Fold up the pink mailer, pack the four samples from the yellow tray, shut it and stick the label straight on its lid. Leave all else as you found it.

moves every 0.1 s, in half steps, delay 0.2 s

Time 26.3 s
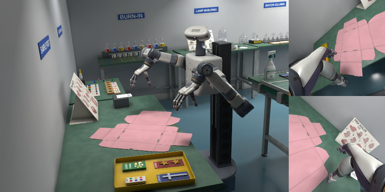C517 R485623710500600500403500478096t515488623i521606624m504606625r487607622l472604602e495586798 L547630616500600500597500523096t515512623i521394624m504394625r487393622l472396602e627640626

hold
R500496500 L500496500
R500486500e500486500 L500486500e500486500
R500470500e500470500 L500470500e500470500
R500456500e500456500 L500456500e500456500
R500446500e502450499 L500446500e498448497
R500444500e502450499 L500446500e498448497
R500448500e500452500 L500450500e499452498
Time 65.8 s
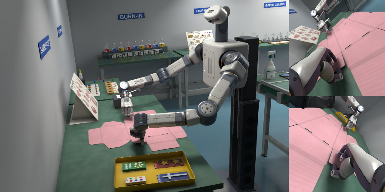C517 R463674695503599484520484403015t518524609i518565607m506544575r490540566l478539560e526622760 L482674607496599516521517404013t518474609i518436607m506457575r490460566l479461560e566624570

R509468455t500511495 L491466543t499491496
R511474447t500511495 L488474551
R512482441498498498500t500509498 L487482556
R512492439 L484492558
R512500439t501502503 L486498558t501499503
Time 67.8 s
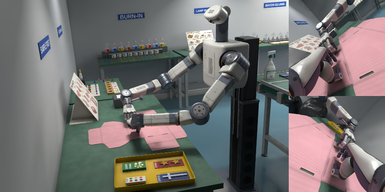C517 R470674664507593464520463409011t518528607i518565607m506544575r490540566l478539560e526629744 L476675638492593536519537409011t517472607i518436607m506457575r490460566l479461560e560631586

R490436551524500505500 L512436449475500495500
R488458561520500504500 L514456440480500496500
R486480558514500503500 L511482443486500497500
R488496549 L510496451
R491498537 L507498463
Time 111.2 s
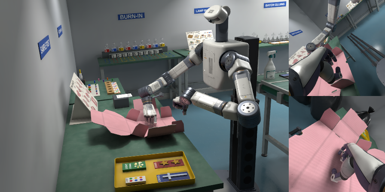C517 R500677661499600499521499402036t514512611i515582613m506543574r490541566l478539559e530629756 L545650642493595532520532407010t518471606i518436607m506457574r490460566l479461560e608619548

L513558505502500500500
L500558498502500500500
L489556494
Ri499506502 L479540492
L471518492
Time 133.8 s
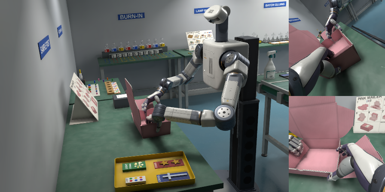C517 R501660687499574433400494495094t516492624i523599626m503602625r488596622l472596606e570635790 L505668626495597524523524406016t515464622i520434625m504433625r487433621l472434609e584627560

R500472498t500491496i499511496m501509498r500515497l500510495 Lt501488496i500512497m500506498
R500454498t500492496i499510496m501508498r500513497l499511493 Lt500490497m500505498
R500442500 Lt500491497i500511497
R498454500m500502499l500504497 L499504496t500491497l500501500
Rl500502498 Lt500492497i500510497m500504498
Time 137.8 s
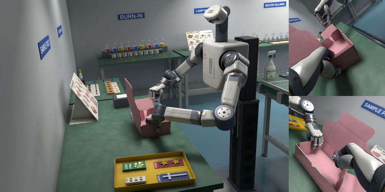C517 R506644671477591466430461441000t535565602i521542564m505540564r490538559l478537555e549631781 L505668626494597524523525406017t515466623i521434625m504434624r487434621l472435609e584627560

R510492471521478527500
R510492469521476527500
R510494469524476525500
R508494469522476525500
R508494469522478525500
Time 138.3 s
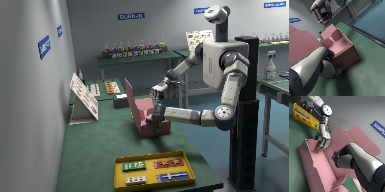C517 R508641664462590477452460422000t535565602i521542564m505540564r490538559l478537555e542630775 L505668626494597524523525406017t515466623i521434625m504434624r487434621l472435609e584627560

R511496467521478527500
R511498467522478525500
R511498465522476525500
R509498465524476525500
R512500462524476525500
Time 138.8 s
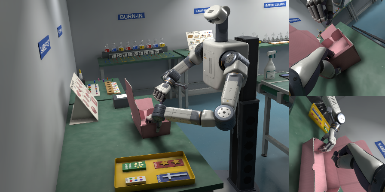C517 R509640657447584485476468408000t535565602i521542564m505540564r490538559l478537555e535628768 L505668626494597524523525406017t515466623i521434625m504434624r487434621l472435609e584627560

R512504460522476525500
R510506459522478525500
R511508457522478525500
R512510451524478525500
R513514447524476525500e473482443
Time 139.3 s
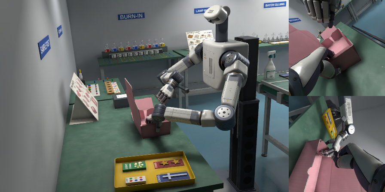C517 R512640648433573488500484401000t535565602i521542564m505540564r490538559l478537555e528626758 L505668626494597524523525406017t515466623i521434625m504434624r487434621l472435609e584627560

R511516445524476525500e473482442
R509526443522478523500e479488441
R511540437518480520500e491500435
R507540446513486515500
R504524468
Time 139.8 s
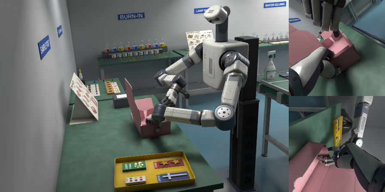C517 R514644635421560487520505402000t535565602i521542564m505540564r490538559l478537555e522622744 L505668626494597524523525406017t515466622i521434625m504434624r487434621l472435609e584627560

hold
hold
hold
R496520497
R496536497500498500500
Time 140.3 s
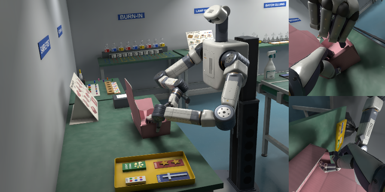C517 R515648630419557486524510403000t535565602i521542564m505540564r490538559l478537555e522623737 L505668626494597524523525406017t515466622i521434625m504434624r487434621l472435609e584627560

R496540499498498500500
R498528502496498499500
R497524504495500497500
R496530507493502496500t502499501
R494534509491502496500
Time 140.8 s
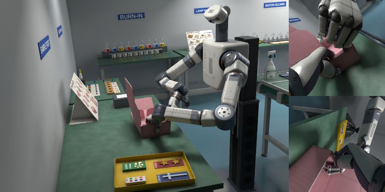C517 R515653630419557484525508404000t532566601i521542563m505540564r490538559l478537555e523626738 L505668626494597524523524406017t515466622i521435625m504434624r487434621l472435609e584627560

R494538509488502498500
R492540509486500497500 Lt500494499m501502500r501503499
R492542509487500495500t505498503
R492542509487502495500 Lt501494499
R493542507490502498500t507497504i500500501
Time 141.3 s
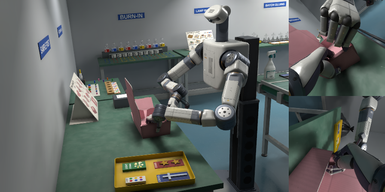C517 R515654630421557476525495403000t530567600i520543563m505540564r490538559l478537555e527629744 L505668626494597524523524406015t514465622i521437625m504435624r488436621l472435609e585627560

R493542505496502501500
Rt508496504 Lt502494499m499501500
Rt509495505
R493540503506502501500t510495505i500500501 Li500506499
Rt511494505 Lt502493499m500501500
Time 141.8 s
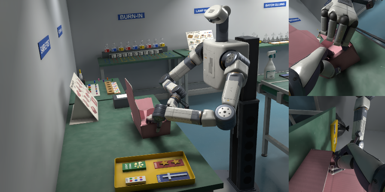C517 R515654631423557471525486404000t530567599i520543563m505540564r490538559l478537555e530632748 L505668626494597524523524406013t514465623i521437624m504436624r488437621l472435609e585627560

Rt512494506 Lt502493498m500502500
Rt513493506i500500501 Lt502492498i500507499
R495542503t514493506i500501500 Lt502494499i500505499r499500500
Rt514492506 Lt502496499i499504499r499499501
Rt515491506i500499501 Lt501497499i499503499m500499500
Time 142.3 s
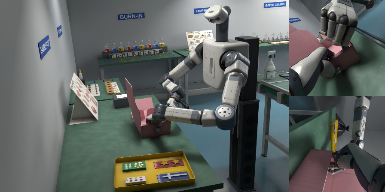C517 R514654631423557471525485404000t531568600i520544563m505540564r490538559l478537555e530632749 L505668626494597524523524406012t515465623i521439625m504437625r488437621l472435609e585627560

Lt501497499i500502499
Rt516490507 Lt501498499
Rt517489507 L496506499t501498500r500501500
Ri500500499
Rt517488507i500500499
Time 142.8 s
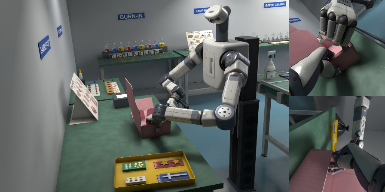C517 R514654631423557471525485404000t532568600i520544563m505540564r490538559l478537555e530632749 L505668626494597524523524406014t515466623i521438625m504437625r487436622l472435609e585627560

Rt518488507i500499500 Li500501500
hold
Rt518487507
Rt517487508
Lt502497499
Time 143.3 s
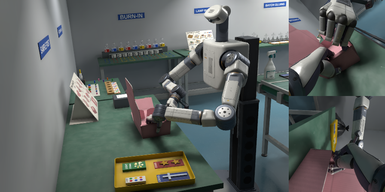C517 R514654631423557471525485404000t533568600i520544563m505540564r490538559l478537555e530632749 L505668626494597524523524406015t515467624i521438625m504437625r487437622l472435609e585627560

R498542502t517486508 Lt502494498i500502499r500501500
R498534502t517486508 L495502497500498500500t502485495i499506498m500503499r500502499
R498526502 L495498497t503476491i499511496m500505498r500503499l501501500
R498518502t517487508i500499500 Lt503475490i499512496m500505498
R498516502 Li500511496m501504498r501503499
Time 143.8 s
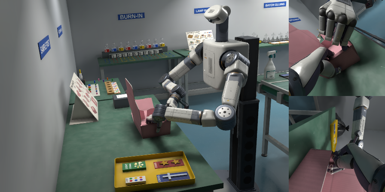C517 R514654631423558471525486404000t533566601i520544563m505540564r490538559l478537555e530632748 L505668626494597523524524406010t516464623i521440624m504438624r487438621l472435609e585627560

R499518504t515488506i500499500 Lm501505499l500501500
R499520504t514489505e502504500
Re504504501 Li499512496
Rt512490504 Lm500505498
Rt510490504 Lt502479491
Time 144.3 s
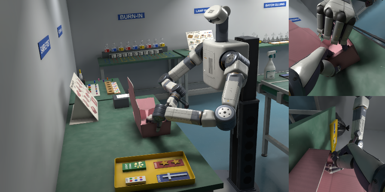C517 R514652631423557472525487404000t539564604i520543563m505540564r490538559l478537555e529631748 L505668626494597523523524406005t516460623i521442624m505440624r488439621l473435609e585627559

L494500499
Rt509490504
Rt508491504
Rt507491504
R501526506504502503500t507492504 L496500501500500500500t501483493i500509497r500502500
R504532509505506503500t506492504 L499500504500504500500t501487495i500508498m500503499
R506538509506506501500t506492505 L501500504t501489496i500506498
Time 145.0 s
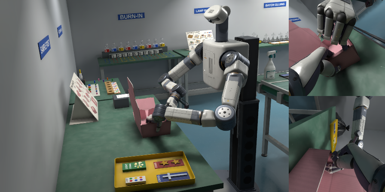C517 R514653631423557472524487404000t537564602i520542563m505540564r490538559l478537555e528631748 L505668626494597523523524406005t516460623i520442625m505440624r488439621l473435609e585627560

R505542507t505492506 Lt501490497i500505499m500502500
R501544506504502501500 Lt501491497i500504499
R499546506502502500500 Lt501491497m500501499
R499546506 L498504502i500503499
Rt510491507 Lt502491497m500501499
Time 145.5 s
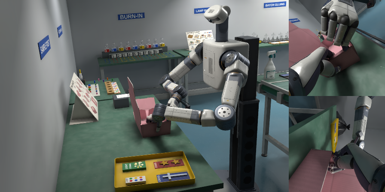C517 R515654631422557474522487403000t531566601i520543563m505540564r490538559l478537555e530633747 L505667626494597523522524405006t515462623i521442625m504441625r488440621l473436609e584627560

R497544505 Lt502492497
Li500502499
Rt512491507
Lt503491498i500503499
hold
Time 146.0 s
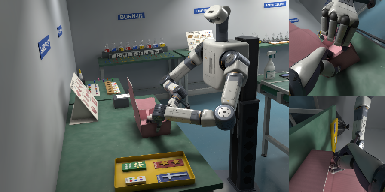C517 R515655631422557474522485404000t529566602i520543563m505540564r490538559l478537555e531633748 L505668626494597523522524405007t514462623i521442625m504440624r488440621l473436609e584627560

Rt513490507
hold
R497536504t514490507 Lt502494498i500502500m500501500r500501500
R496504501507504504500 Lt501498499i500501500r500501500
R493466503509506504500t515490507e477478483 Lt500501500i500499500m500499500r500499500l500499500
R493444525517504506500t514491505 Lt500503500i500497500m500497500r500497500l500496500
R496432550523502509500t510493503 Lt500505500i500495500m500494500r500495500l500494500
R499432567525500507500t496504497 L500500500500500500500t500515500i500488499m500488500r500488500l500490500
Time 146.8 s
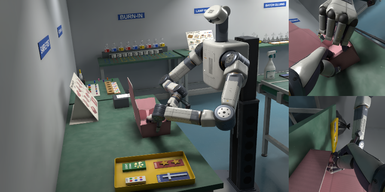C517 R515652631422558477520488403000t537562605i520543563m505540564r490538559l478537555e529632746 L505668626495597524522524405008t515463624i521441625m504440624r488439622l473436609e584627560

R499440565523500507500t492508495 Li499488499m500486500r500488499l500494500
R500460541518500504500t491508494 Lt500508500i499490499m500492500r500493500
R500484518t494505496 Li499495500m500498501r500499500
Rt497502498 Li500498500m500502501r500502500
Li500503501r500503500
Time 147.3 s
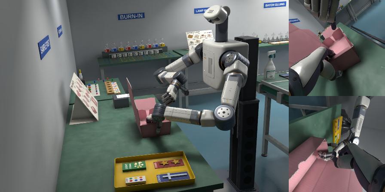C517 R514638645419557487520506402000t537563604i520542563m505540564r490538559l478537555e521619751 L505667627495597524521524405038t514478624i521426625m504424625r488425621l473426609e584627560

Li501504501m500503500
Lr499503500
Li500503500
hold
Lm499501500r500502500
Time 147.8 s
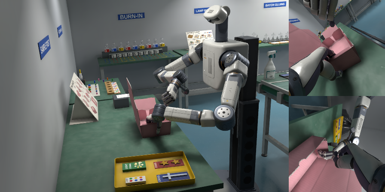C517 R514637645419557488520507402000t535565602i520542563m505540564r490538559l478537555e521619751 L505668627495597524521524405036t514478624i521427626m504426626r488427622l473426609e584627560

R500510482 Li500502499
R502528449500502500500
R503550425498502500500 L500502498
R501566425494502499500 Lm501499500r501500500
R498568449490502498500
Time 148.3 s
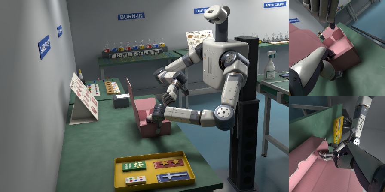C517 R514639642419557488519507402000t535565602i520542563m505540564r490538559l478537555e521620747 L505668627495597524521524405035t514478624i521429625m503427625r487428622l473426609e584627560

R498556479486500497500e524534503 Li500501500
R498542498484500499500e522526525 Lm500502500
R499532506484500499500
R499524504486500497500
R499524504491500496500 Lr500499500
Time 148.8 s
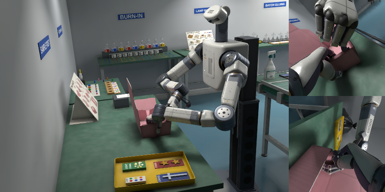C517 R514653631419557485518499402000t534566601i520542563m505540564r490538559l478537555e526629741 L505668626495597524522524405035t514478624i521429625m504427626r488428622l473426609e584627560

R498524502 Li500501501
R500522502500500500500t504498503 Lr499500500
Lr500501500
Lm500501499r500501500
Rt505497504 Li500501499
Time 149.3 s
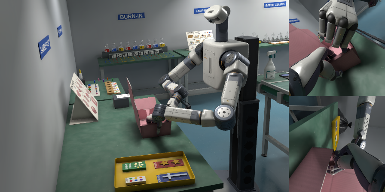C517 R514654631421557479518490402000t531567599i520543563m505540564r490538559l478537555e529632744 L505668627495597524521524405034t514478624i521429626m504428626r488427622l473426609e584627560

R500518500506500501500t506497505 Lt501496500i500504499r500505500l500505500
R501516496510500502500t507496505 L495502495500504500500i500502499m500500501
R502512492512500502500t507496505 L491502492500508500500i500501500m500499501r500502500l500505500
Rt507496505 Lt500497500m500499500r500499500l500505500
R501514496t508496505 L495502493500504500500l500505500
Rt508495504 Lt500497501l500504500
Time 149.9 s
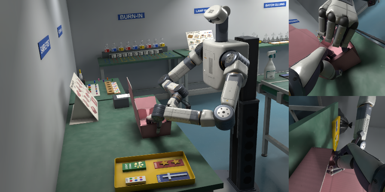C517 R514654630421557480518492402000t532567601i520543563m505540564r490538559l478537555e528631743 L505668626495597524519524405030t515474624i521430625m504428626r488431622l473431609e583627560

R500516502 L499500496t500497500l500499500
L499502496t500496500
Lt500494498i500505499m500502500r500502499
Rt507494504 L499502496t501482494i500512497m500505499r500504499
Lt503471488i499519494m500508497r500505499l500501500
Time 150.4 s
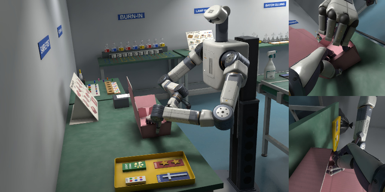C517 R514653630420557481518493402000t534567602i520543563m505540564r490538559l478537555e528631742 L505668625495597524517524405028t515471624i521429626m504428625r488430622l473433609e583627560

Lt504470487i499519494m500508497r500505499
Li499519494m500507498r500505499
Lr500505499l500502500
Rt507494504 Lt504473488
Lm500506498r501505499
